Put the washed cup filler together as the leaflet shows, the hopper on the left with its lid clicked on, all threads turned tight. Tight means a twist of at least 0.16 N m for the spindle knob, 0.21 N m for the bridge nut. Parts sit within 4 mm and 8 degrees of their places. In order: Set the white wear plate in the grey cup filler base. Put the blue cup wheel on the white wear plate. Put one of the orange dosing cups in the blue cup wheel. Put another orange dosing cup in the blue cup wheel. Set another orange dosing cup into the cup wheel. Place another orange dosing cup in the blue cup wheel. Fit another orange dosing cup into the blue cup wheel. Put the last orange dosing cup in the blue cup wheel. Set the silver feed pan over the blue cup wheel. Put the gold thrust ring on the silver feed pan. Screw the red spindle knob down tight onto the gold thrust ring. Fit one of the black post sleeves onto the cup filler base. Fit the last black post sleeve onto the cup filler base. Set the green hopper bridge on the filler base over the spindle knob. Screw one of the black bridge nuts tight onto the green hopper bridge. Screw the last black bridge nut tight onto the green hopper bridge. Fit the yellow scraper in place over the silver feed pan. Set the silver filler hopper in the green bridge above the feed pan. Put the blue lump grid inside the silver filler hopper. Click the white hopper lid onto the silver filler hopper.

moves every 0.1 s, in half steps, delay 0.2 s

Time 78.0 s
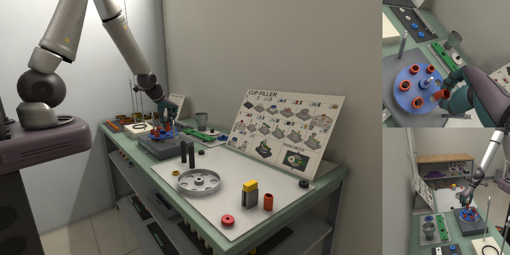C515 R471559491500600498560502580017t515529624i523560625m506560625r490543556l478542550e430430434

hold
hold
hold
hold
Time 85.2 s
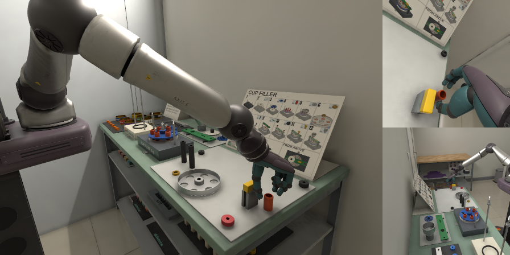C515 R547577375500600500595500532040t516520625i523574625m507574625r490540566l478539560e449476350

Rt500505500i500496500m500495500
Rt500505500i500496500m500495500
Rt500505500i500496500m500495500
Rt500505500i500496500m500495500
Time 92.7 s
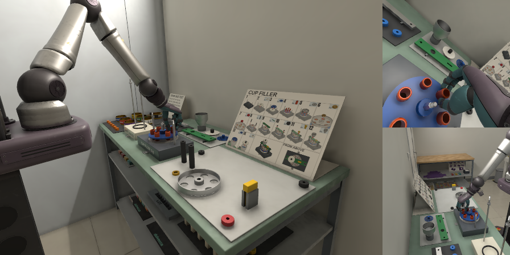C515 R476564502500600501582499557021t515528625i523565625m506564625r490543556l478542551e411440465

R517388437r500498507l501498506
R527408406500502500500t500497500l500500503
R533434384r500500504l500500503
R533466372r500500502l500500502
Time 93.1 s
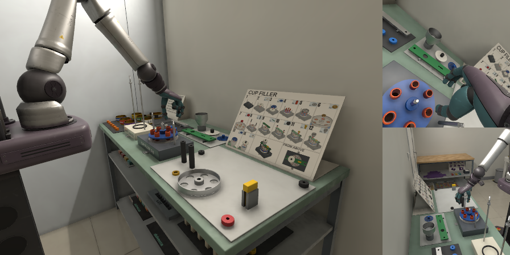C515 R478548495500600501583499556052t515513625i523580626m506580625r490541562l478540556e412429446

R535488368500502500500r500500502
R537510364m501500500
R538524360r500500502l501500501
R538536360500502500500
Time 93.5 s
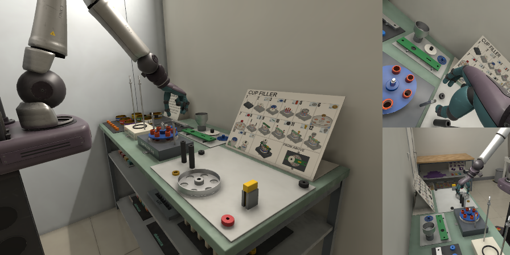C515 R483542478500600501583499556052t515513624i523580626m506581625r490541564l478540558e417423425

R538544360
R537552361500504500500l500499501
R538558362
R535564365e560540400
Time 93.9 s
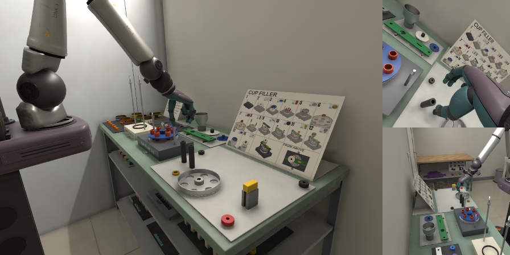C515 R490548454500600500583500555052t515513624i523580626m507581625r490541566l479540559e424424410

R535568368500502500500e558548396
R533572372e555556396
R533578375500504500500e551564397
R529582385e548568405
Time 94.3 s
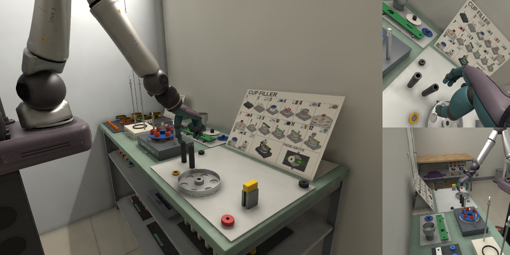C515 R496558433500600500584500554052t515513624i523580626m507581625r490541566l478539560e434430395

R527584395
R519578419
R510568447
R505546473
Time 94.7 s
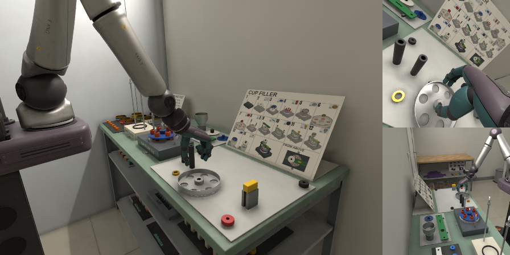C515 R501572414500600501585500553052t515513624i523580626m507581625r490541566l478539560e442441378

R502524490
hold
R499502499
hold
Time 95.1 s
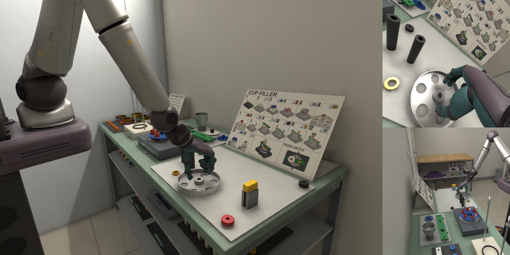C515 R503579410500600500585500553052t515513624i523580626m507581625r490541566l478539560e448448374

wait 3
R497498503
hold
hold
R497498503
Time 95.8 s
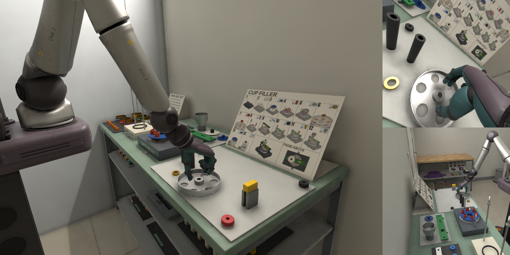C515 R503579409500600500585500553052t515513624i523580626m507581625r490541566l478539560e448448375

hold
hold
hold
R499518499t500505500i500495500m500495500
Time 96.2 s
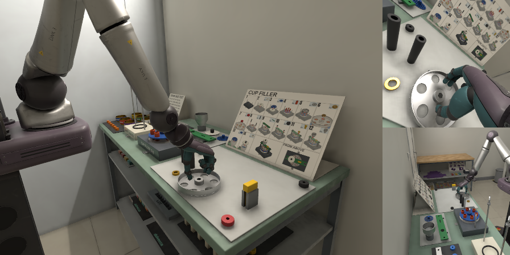C515 R502579410500600500585500553052t515513624i523580626m507581625r490541566l478539560e448448375

R499534499
R499538499t500505500i500495500m500495500
R500530500t500504500i500495500m500495500
R499518499t500504500i500495500m500495500
R497508500t500504500i500494500m500495500
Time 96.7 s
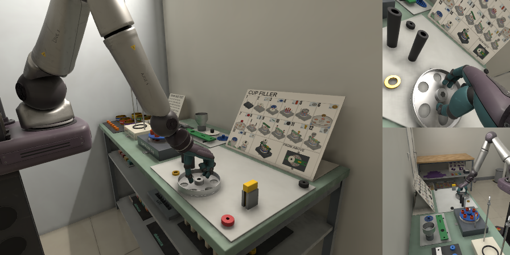C515 R502583410500600500585500553043t515518624i523576626m507576625r490541566l478539560e451450377

Rt500504500i500494500m500495500
Rt500505500i500494500m500495500
R497504500499500501500i500494500m500495500
Rt500506500i500494500m500495500
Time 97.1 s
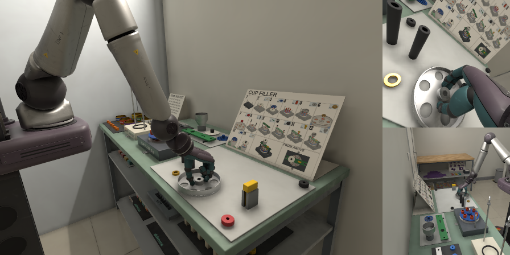C515 R503585410500600500585500553035t515520625i523570626m507570625r490541566l478539560e453452377

R497504500t500506500i500499500m500495500
Rt500505499i500497499m500498499r500500499
Rt501512497i499494498m499496498r500500497l501501498
Rt502518495i499490497m499493497
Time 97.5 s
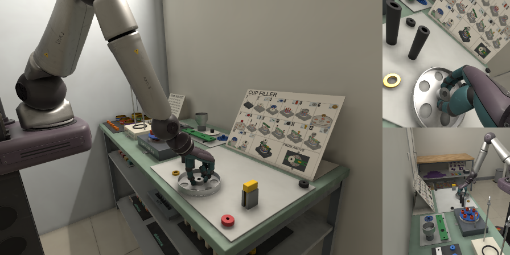C515 R503585410500600500585500553027t515523625i524566626m507565626r490541566l478539560e453451378

R496494498t502518495m499492497r500500497l501501497
R497476500t501519495i499489497m500491497r500500497
R497448503t501515496i499491497m500492497r500500497l500500498
R496416507t500512497i499494498m500493497r500500497l500500498
R491392517t501514497m500491497r500500497l500500498
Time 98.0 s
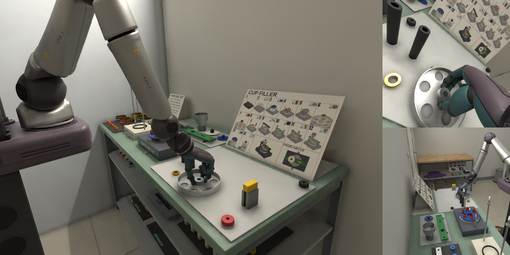C515 R502585410499600500585501553024t516526624i524564625m506565625r490541563l479540557e452451377

R485378531499502499500t501516496i498493498m500491496l500501498
R477376549m500490496r500501497l500501498
R470382570l500501498
R462396585500502500500r500501498l500501498
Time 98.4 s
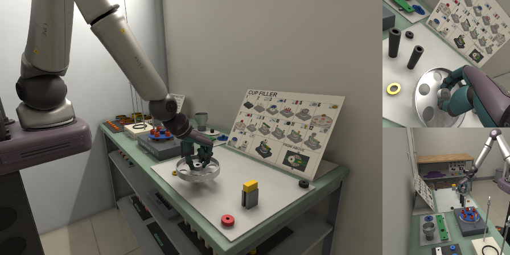C515 R502570412499600500585501553023t515526624i524562625m506565625r490541559l479540554e440443373

R456410599
R452424609
R451434617500502500500r500501499l500500499
R450444622
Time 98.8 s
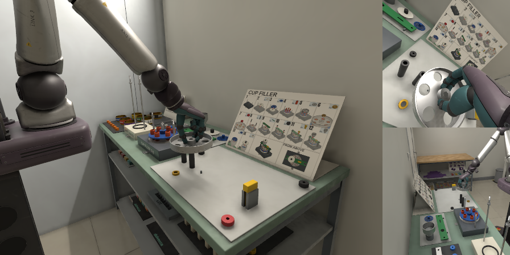C515 R496552424500600499586500551022t515526624i524562625m506565625r490542557l478542552e427432378

R447454624
R447464624500502500500
R447472622e459478596
R448478623503502500500e471486580
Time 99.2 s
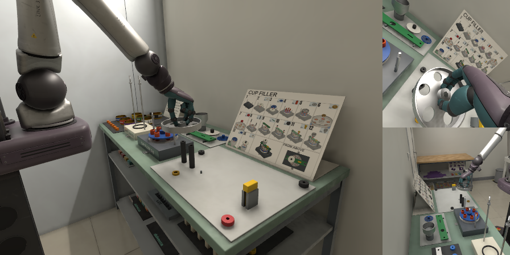C515 R489543443500600499586501551022t515526624i524562625m506565625r490542556l478542551e419424395

R447484624501502499500e484494565
R447490627501504499500
R445498631
R445506631t500516495r499501500
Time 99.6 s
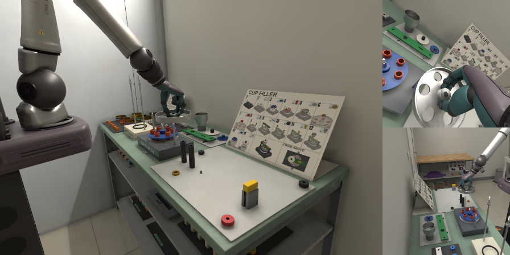C515 R480539463500600499587501550022t515526624i524562625m506565625r490543556l478542551e413421410

R447514630
R448526623500502500500
R452540609501504501500
R459548588
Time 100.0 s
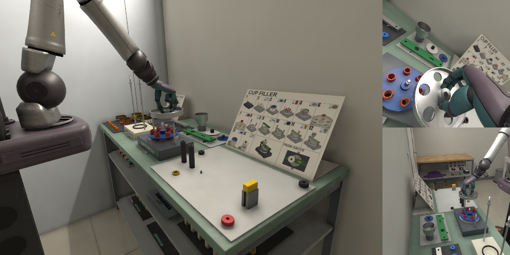C515 R473540482500600499587501549022t515526624i524562625m506565625r490543556l478542551e417423419

R473550559
R485542531501500499500
R494528511
hold
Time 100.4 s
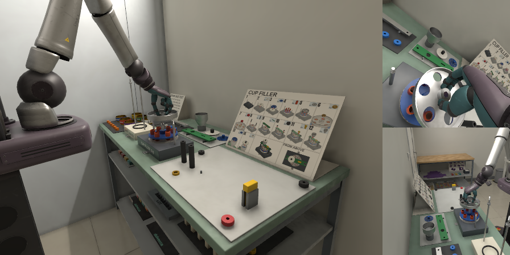C515 R465547500499600499588501547022t515526624i524562625m506565625r489543556l478542551e425427431

hold
hold
hold
hold
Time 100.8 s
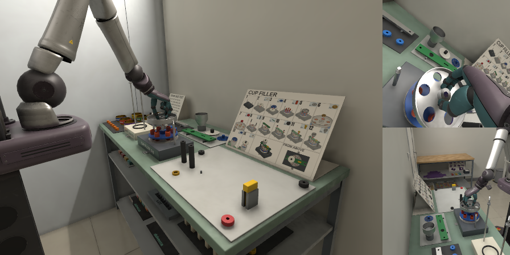C515 R464551502500600499588500547022t515526624i524562625m506565625r489543556l478542551e427429434

hold
R500498494
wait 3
R499498499500510500500
R499498501497518500500
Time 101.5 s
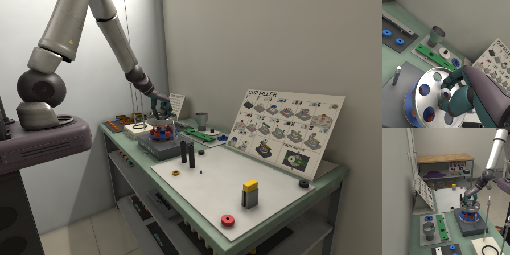C515 R464551501500600499588500547022t515526624i524562625m506565625r489543556l478542551e427429434

R497498503497526500500
R498502504497526500500
R499512501497520500500
R499522499
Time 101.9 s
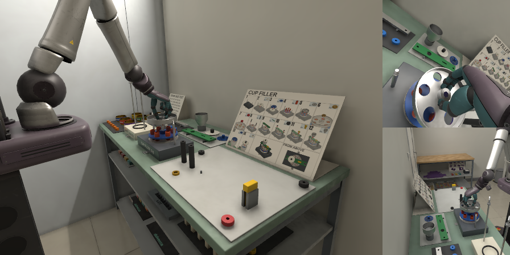C515 R464551502500600498592501540022t515526624i524562625m506565625r489543556l478542551e427430435

R500528497
R500530497500502500500
R500532497
R500534497
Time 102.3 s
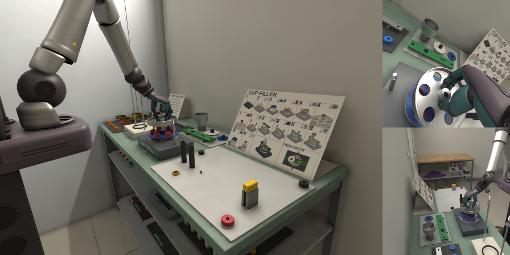C515 R464554502500600497595501532022t515526624i524562625m506565625r489543556l478542551e428432439

R500528497i499494499m500489495
R500518497
hold
R500502497
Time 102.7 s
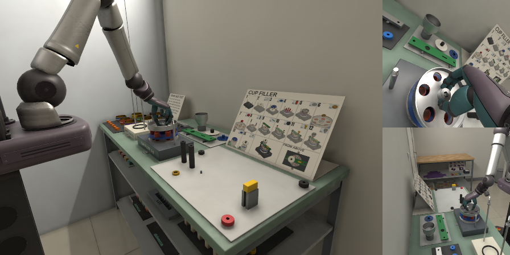C515 R464560502500600497595501532022t515526624i524562625m506565625r489543556l478542551e431435443

hold
hold
hold
R499498496503502500500
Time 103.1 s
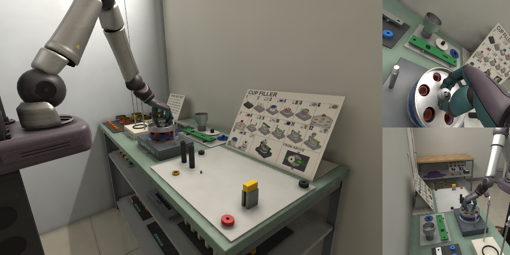C515 R464561502500600497595501532022t515526624i524562625m507565625r489543556l478542551e431435444

R499500496504502499500
R499502496
R499506499
R499508499
R499508499
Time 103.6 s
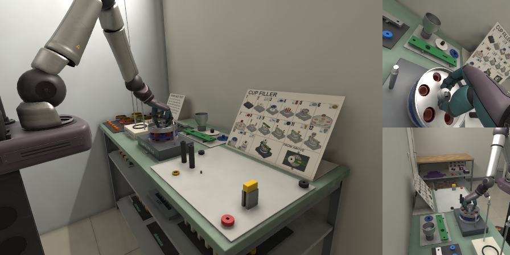C515 R464561502500600499595500531022t515526624i524562626m507565625r489543556l478542551e431435444

R500506497
R500502497
hold
hold
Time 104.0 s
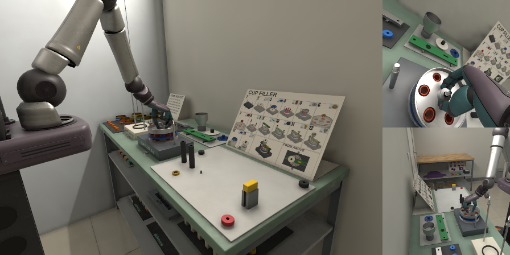C515 R464563502500600499595500531022t515526624i524562625m507565625r489543556l478542551e432436445

Rt500508498i499497499m500494498
R500496497t500501500i500500501m500499500
R500486497t500498500i500502500m500502500
R500472497t500496500i500504500m500504500
R499454499t500492500i500512499m500509500r500499502l500499501
R499442499m500508500r500498506l501497503
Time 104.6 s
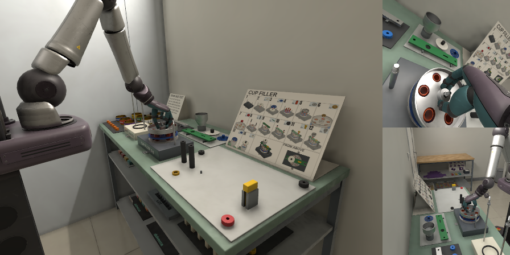C515 R464562502500600499595500531026t515524624i524564626m507567626r489543556l478542551e432436445

R499444499t501498500i500507500m500505500r500499504l501498505
R500454497r501497504
R500470497r501498504
Rr500499505l501500502
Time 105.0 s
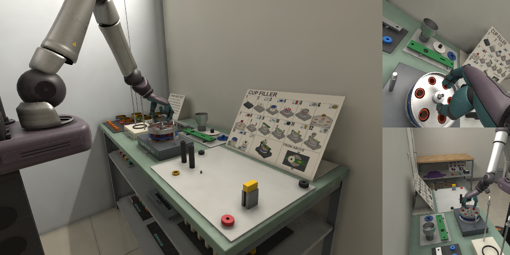C515 R464555502500600499595500531042t515518624i524574625m507575625r490542561l478539554e428432440

hold
Rl500500502
Rl500500502
hold
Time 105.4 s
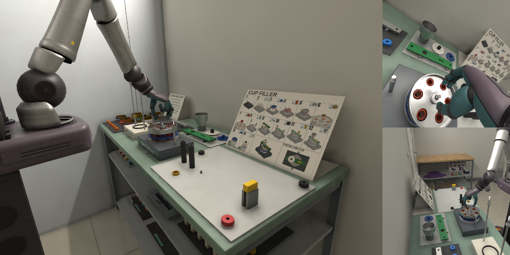C515 R464551502500600499595500531041t515519624i524575626m507575626r490540566l479539558e426430438

Rt500499500i500501500m499499499
Rt499493502i498509502m499490495
Rt500482502i496520501m498478480
Rt500474499i494523499m500472461
Rt500477497i494521496m501481457l500500501
Ri495512497m501493473
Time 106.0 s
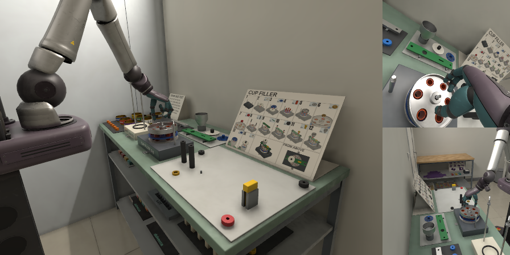C515 R464551502500600499595500531051t515507626i521589627m505557612r490540566l479539559e426430438

Ri497506498m500499489
Rm500499496
hold
R500488497t501515501i500491501
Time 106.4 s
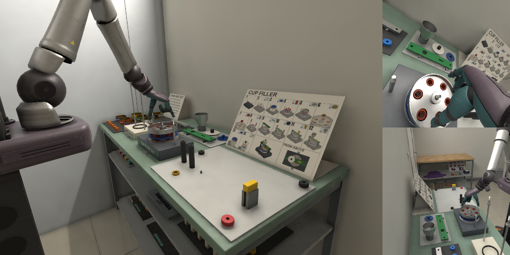C515 R464551502500600499595500531071t515489623i515605624m506544576r490540566l478539560e426430438

R500470494t501517499i500488501
R505456473501502501500t500515497i500490500
R515454437501504501500t500510490
R524460400500506500500t501511484i500493489
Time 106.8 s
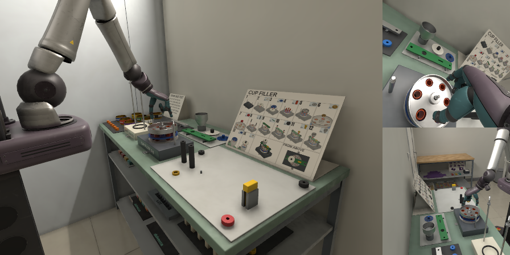C515 R464549502500600499595500531050t515503623i515592627m506543574r490540566l478539560e425430437

R531472372500508500500t501510486i500490483e453468424
R532484359500508500500t500505492i501490484
R534496352500510500500t499500499i501496494
R534506352500510500500t500506499i500496500m500500499r500500499l501500499
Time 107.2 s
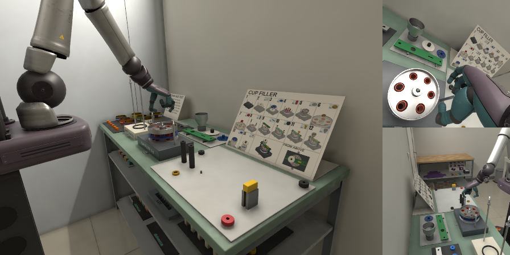C515 R467543490500600499596500528032t517515609i515582616m506543574r490540566l478539560e419424427

R534514352500510500500t500502500i500498499m500501500r501500500l501500500
R534524355500508500500t500505499i500496498m500500499r500500499l500500499
R534532358500508500500t501509498i502491496m500500497r500500497l500500498
R529544365500508500500t500498500i500500499m500500501r499500500l500500501
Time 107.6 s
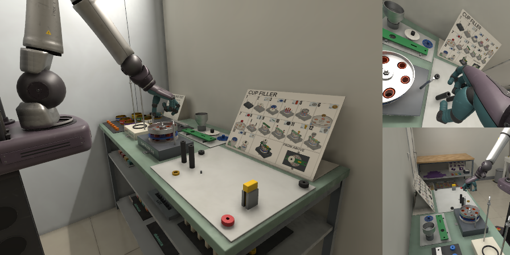C515 R473544466500600500597500523025t516520607i516576610m506543574r490540566l479539559e412421418

R526556373499508501500t500496500r500500501l500500501
R522570386499506501500m500500502
R521588403500506500500e626550400
R516602421e645576374
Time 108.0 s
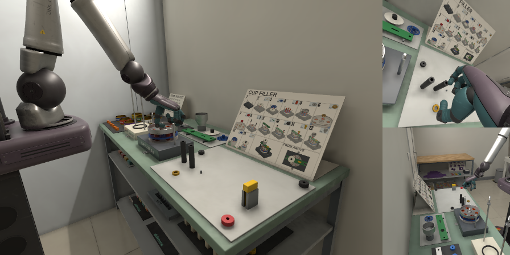C515 R479550444500600499598500519023t516521606i516573607m506543574r490540565l479539559e416422413

R513602447e641594367
R508592471503502497500e622604379
R503580486e600602402
R500574494
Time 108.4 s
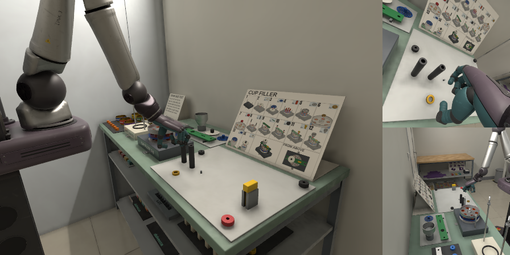C515 R482567430499600499599501516026t516519606i516575607m506543574r490540566l478539559e437432396

R499570499
R497566500
R497562500
R499552499
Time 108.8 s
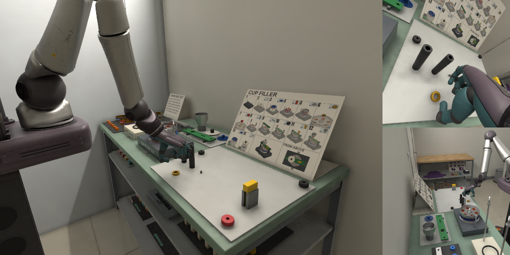C515 R483579429500600500599500516026t516519606i516575607m506543574r490540566l478539559e452447383

R499536499
hold
hold
hold
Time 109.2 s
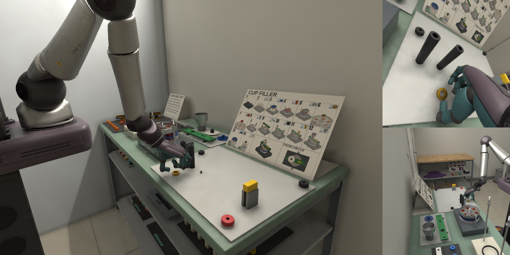C515 R483588429500600500599500516026t516519606i516575607m506543574r490540566l478539559e460458380

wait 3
R499498501
hold
hold
R499498501
hold
hold
R497510500t501504500i501495500
R496518501
